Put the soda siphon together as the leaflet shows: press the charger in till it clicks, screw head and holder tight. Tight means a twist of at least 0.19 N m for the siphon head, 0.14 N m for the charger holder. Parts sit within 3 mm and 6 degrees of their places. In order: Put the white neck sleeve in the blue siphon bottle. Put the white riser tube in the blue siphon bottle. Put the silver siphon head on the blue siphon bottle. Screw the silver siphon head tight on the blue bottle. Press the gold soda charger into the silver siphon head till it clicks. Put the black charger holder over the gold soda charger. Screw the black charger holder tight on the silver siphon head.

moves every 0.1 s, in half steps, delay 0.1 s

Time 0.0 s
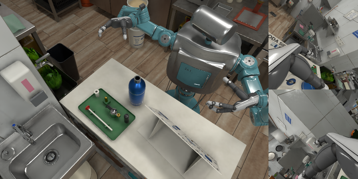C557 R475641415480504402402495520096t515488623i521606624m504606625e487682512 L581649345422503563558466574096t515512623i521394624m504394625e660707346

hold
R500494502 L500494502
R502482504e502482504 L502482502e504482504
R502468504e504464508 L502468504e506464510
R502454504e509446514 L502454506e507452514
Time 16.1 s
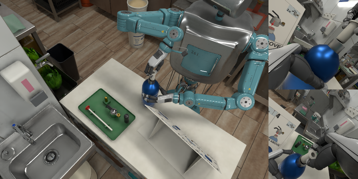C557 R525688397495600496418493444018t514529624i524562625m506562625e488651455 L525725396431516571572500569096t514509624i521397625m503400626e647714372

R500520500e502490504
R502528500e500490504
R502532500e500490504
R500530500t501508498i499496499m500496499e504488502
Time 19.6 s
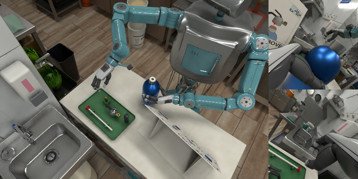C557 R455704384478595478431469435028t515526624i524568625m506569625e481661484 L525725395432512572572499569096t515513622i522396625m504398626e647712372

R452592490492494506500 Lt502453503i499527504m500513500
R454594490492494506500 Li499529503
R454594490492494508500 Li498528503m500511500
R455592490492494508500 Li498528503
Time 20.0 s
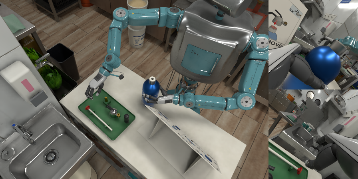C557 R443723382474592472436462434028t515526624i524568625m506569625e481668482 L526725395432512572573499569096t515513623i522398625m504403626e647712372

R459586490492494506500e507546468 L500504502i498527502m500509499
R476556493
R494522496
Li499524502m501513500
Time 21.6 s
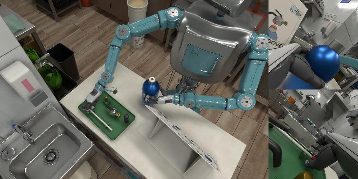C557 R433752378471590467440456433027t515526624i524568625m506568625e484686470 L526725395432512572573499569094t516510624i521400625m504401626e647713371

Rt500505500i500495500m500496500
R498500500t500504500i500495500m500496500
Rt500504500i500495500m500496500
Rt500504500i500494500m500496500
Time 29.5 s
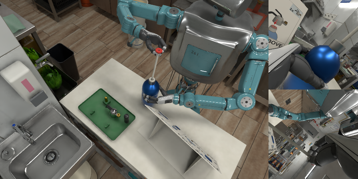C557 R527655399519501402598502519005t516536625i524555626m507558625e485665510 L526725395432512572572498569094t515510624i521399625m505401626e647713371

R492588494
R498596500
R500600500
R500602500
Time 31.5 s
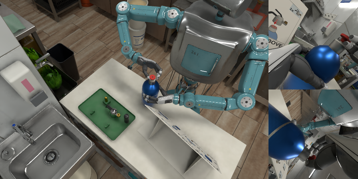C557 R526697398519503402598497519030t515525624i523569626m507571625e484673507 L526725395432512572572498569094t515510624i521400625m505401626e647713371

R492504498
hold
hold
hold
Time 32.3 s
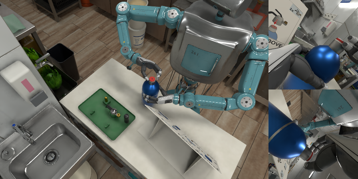C557 R525698398519503402598497519041t515519624i523575626m507575625e484673507 L526725395432512572572498569094t515509624i521399625m505401626e647713371

R469440529506512494500t500493500i500507500m500507500
R460468494509522488500t500493500i500507500m500507500
R451490468513528483500
R446500460515530481500
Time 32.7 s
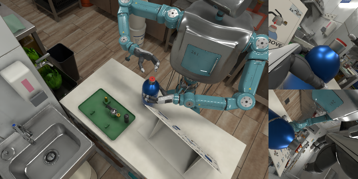C557 R519687403511506401599491510053t515513625i523582626m507582625e487667516 L526725395432512572572498569094t515509624i521399625m505401626e647713371

R448504460513530479500
R448506460513530479500
R446508462515530479500
R446508466515530479500
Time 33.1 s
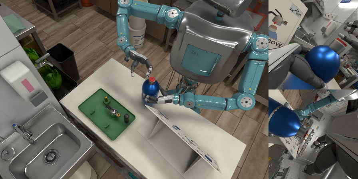C557 R507688394491517402596477487060t515510624i523585626m507585625e486668513 L526725395432512572573498569094t515509624i521400625m505401626e647713371

R447510468515530479500
R449514470513528479500
R449516470513528477500
R449516472515528477500
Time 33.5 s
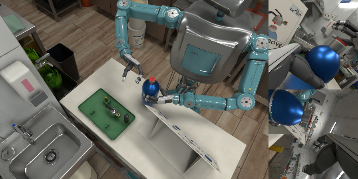C557 R495691387474530408587465464060t515509624i523585626m507585625e485670510 L526725395432512572573498569094t515509624i521400625m505401626e647713371

R451518474515528477500
R453518476515528477500 Lt498460502i499520502
R455522478515526477500
R455522480513526477500
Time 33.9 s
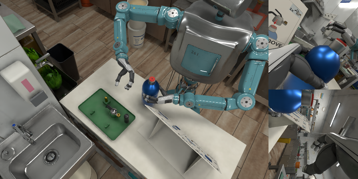C557 R484695382463546419570457443060t515509624i523585626m507585625e483671505 L526725395432512572573498569094t515510624i521400625m505401626e647713371

R459526482515526475500e497516476
R461528484515526475500e497518474
R465530484515526475500e495510474
R467528483515526475500e495508470
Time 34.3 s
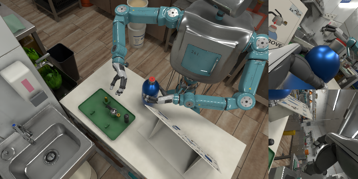C557 R475702379458561433549453427060t515509624i523585626m507585625e482674500 L526725395432512572573499569094t515509624i521400625m504400626e647712372

R469528485515526475500
R473530487515526475500
R477534487515524475500
R481532487515524475500
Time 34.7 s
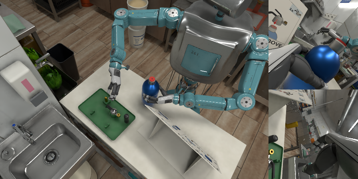C557 R468709376460575448525455414060t515509624i523585626m507585625e481676493 L526725395432512572573499569094t515509624i521400625m504400626e647713371

R485534489517524473500
R487534489517524473500
R492534490517524475500
R498534490517522475500
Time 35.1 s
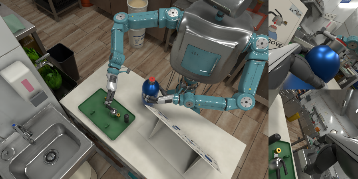C557 R465716374468588465501463407060t515509624i523585626m507585625e481678486 L526725395432512572573499569094t515509624i521400625m504400626e647713371

R502534492517522475500
R504532492517522475500
R510532492519522475500
R514532491519522475500
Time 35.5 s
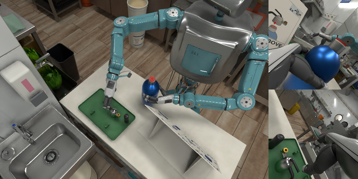C557 R466724373481596481480477405060t515509624i523585626m507585625e482679478 L526725395432512572573499569094t515509624i521400625m504400626e647713371

R516532493519522475500
R516530493519520477500
R512518495511512485500
hold
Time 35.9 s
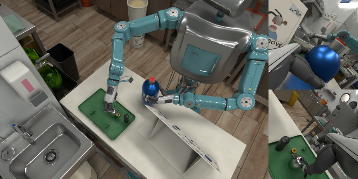C557 R469731372497600497462496408060t515509624i523585626m507585625e483681469 L526725395432512572573499569094t515509624i521400625m504400626e647713371

R500500500
hold
R500508500
R500534498
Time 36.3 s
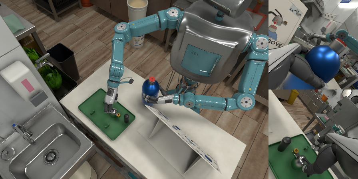C557 R470732372499600498460498408060t515509624i523585626m507585625e484681468 L526725395432512572573499569094t515509624i521400625m504400626e647713371

R500564498502500500500
R498576500
R498568500
R500556500
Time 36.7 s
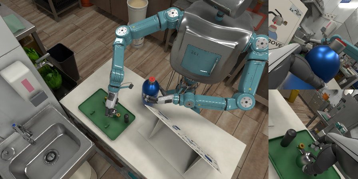C557 R470744372500600499460499408060t515509624i523585626m507585625e485685467 L526725395432512572573499569094t515509624i521400625m504400626e647713371

R500542500
R500524500e502502498
hold
hold
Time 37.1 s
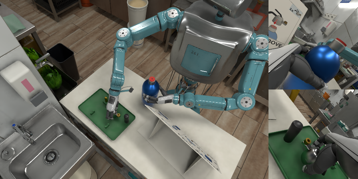C557 R470752372500600499460499408060t515509624i523585626m507585625e486689466 L526725395432512572573499569094t515509624i521400625m504400626e647713371

Rt500504500i500499500m500497500
Rt500510500i500493500m500492500
Rt500513500i500489500m500488500
Rt500512500i500489500m500488500
Rt500499500i500500499m499500500
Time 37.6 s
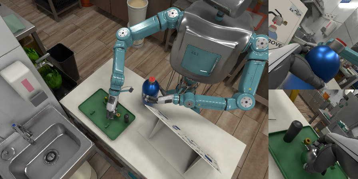C557 R470752372499600499460499408046t515517625i523579626m507578625e486688466 L526725395432512572573499569094t515509624i521400625m504400626e647713371

Rt501506499i500499499m500498499 Lt496461502i499520503
Rt501514497i499496499m500495498
Rt502519496i499492499m500492498
Rt501517496m500491497
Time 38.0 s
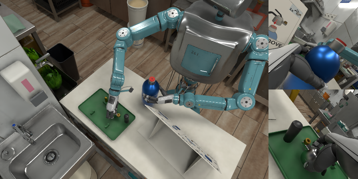C557 R470752372499600499460499408043t515519624i524577625m507577625e486688466 L526725395432512572573499569094t515509624i521400625m504400626e647713371

Rt501519496i499489498m499488497
hold
hold
R504456502500494500500
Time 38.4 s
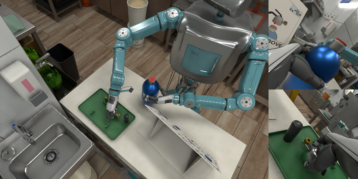C557 R470752372499600499460499408041t516520624i523576625m506576625e486688466 L526725395432512572572499569094t515509624i521400625m504400626e647713371

R510412504500488500500
R518390507498478500500
R527392511500470500500
R529394515500466500500
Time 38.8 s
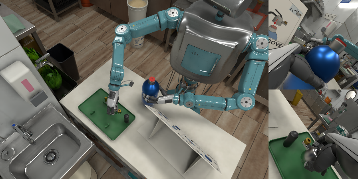C557 R472737373499600498469498405041t516520624i523575625m506576625e484683469 L526725395432512572572499569094t515509624i521400625m504400626e647713371

R531394515500464498500
R531394515500464498500
R533396513502464500500t500519496e496460500
R537402516502464500500e498462496
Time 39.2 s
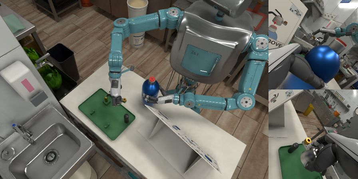C557 R479715376500600498494498400041t516520624i523575625m506576625e482675472 L526725395432512572572499569094t515509624i521400625m504401626e647713371

R545408520500462498500e498466500
R555422526500462498500
R565438529500462500500
R578454535500462500500
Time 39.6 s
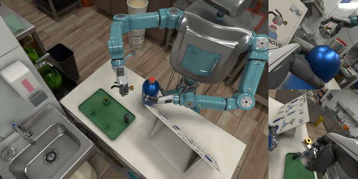C557 R489696380500600498521498402041t515520624i523575625m506576625e481668473 L526725395432512572572499569094t515509624i521400625m504400626e647713371

R586470538500462498500
R594484542502464498500
R598496544502464498500
R598500544500464498500
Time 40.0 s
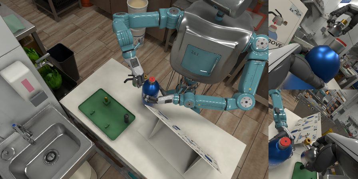C557 R507689388501600498547498412041t515520624i523575625m506576625e481667475 L526725395432512572572499569094t515509624i521400625m504401626e647713371

R592500540500468500500
R559500525502480500500
hold
hold
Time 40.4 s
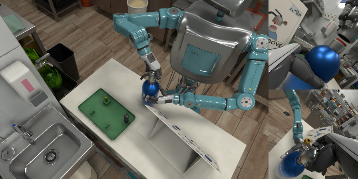C557 R524689396500600498565499424041t515520624i523575625m506576625e481668475 L526725395432512572572499569094t515509624i521400625m504400626e647713371

R498500500500500498500
hold
R500500500
R502506500500500504500
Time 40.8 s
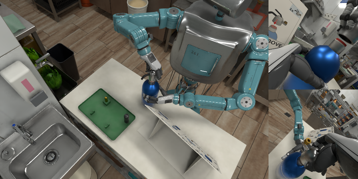C557 R525689396501600499565498424041t515520624i523575625m506576625e481668475 L526725395432512572573499569094t515509624i521400625m504400626e647713371

R504514500498500508500t500519496i499491499m501489497
R504518500498500506500
R502518500500500504500
R500514500
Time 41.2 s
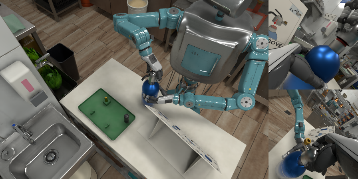C557 R525692396497600498565500424041t514520624i523575625m506576625e481668475 L526725395432512572573499569094t515509624i521400625m504400626e647713371

R500510500
R498506500
R496502500e498492508
R494502500500500498500e498492510
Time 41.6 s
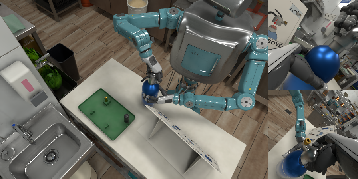C557 R525694396497600498565501424041t514520624i523575625m507576625e481669475 L526725395432512572573499569094t515509624i521400625m504400626e647713371

Re498500508
R496502500500500496500
R498502500498500494500 Lt495462502i500520503
R500506500498500494500
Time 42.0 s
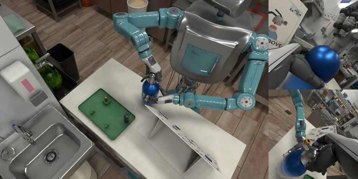C557 R524695396498600498565500424041t514520624i524575625m507576625e481669476 L526725395432512572573499569094t515509624i521400625m504400626e647713371

R500506500500500496500
R500504500
hold
hold
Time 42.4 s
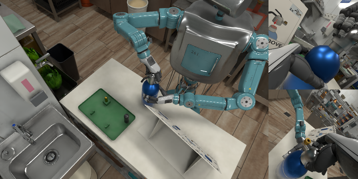C557 R525695396501600497565497424041t514520624i524575625m507576625e481669477 L526725395432512572573498569094t515509624i521400625m504400626e647713371

R500504500500542500500
R500504500500580500500t501516497i499493499m500491498
R500500500500564498500t501506499i500497499m500496499
R500494500t501500500i500501500m500501500
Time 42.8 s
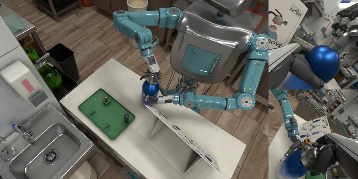C557 R525695396500600497536497407041t513520624i524575625m507576625e481668480 L526725395432512572573498569094t514509624i521399625m504400626e647713371

R500486504490498496500t501499500i500501500m500501500
R500480510478484491500t500499500i499502500m500502500
R501478514471478487500t500499500i499502500m500502500
R501480514471478487500t500495500i500505500m500505500
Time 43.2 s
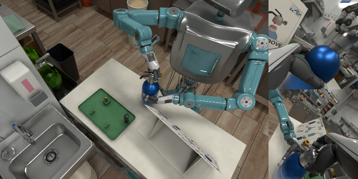C557 R525692397506599487538486408046t514517624i524577625m507579625e480668485 L526725395432512572573498569094t514509624i521400625m504400626e647713371

R501480514471478485500t501489500i500510500m500511500
R501480516473476483500t501488500i500511500 Lt497462502
R499482516473476483500m499506500
R499482514473478483500i500503500
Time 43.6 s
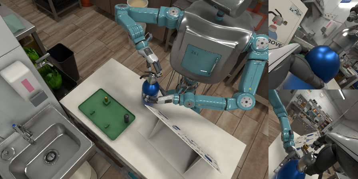C557 R526688400520593469550463421066t514507624i523588625m507589625e482669498 L526725395432512572573498569094t514509624i521400625m504400626e647713371

R497480516475478481500
R499480516477478481500
R523488511485486487500
R552496502494494494500
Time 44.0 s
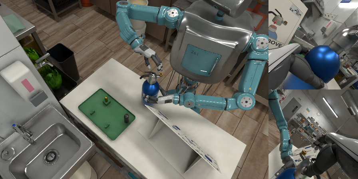C557 R526683403537583458554444437070t515504624i523589625m506589625e483669505 L526725395432512572573498569094t515509624i521400625m504400626e647713371

R565500487
R561500471500498500500
R548502456
R536500444e491512424
